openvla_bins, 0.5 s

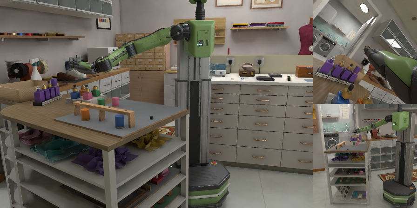R -474 -168 1626, -55 65 52, -65 -73 23, 29, tips 55 104 74, 27 143 97, 4 153 102, -17 145 97. Base. Camera 1260, -2 -97 -24

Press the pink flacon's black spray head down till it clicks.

129 166 137 128 128 128 78 128 128 128 128 128 128 128 128 128 128 128 128 128 128 128
